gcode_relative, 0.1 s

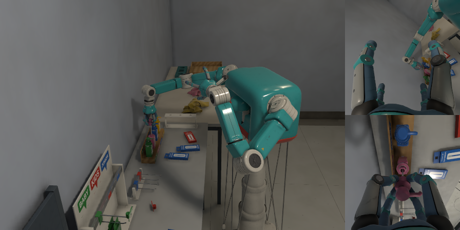R 536 -390 1025, 1 1 -100, -40 92 1, 27, tips 0 -20 122, 20 0 123, 0 21 122, -20 0 123. L 348 70 1419, 3 -100 -7, -97 -1 -22, 126, tips 0 73 123, 73 0 123, 0 -73 123, -73 0 123. Base. Camera 817 1456 1956, -20 -88 -43, -97 25 -5

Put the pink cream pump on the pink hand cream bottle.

T1 G91 G1 X0.5 Y-0.1 Z-11.6 A0.0 B0.0 C0.0 S11.7
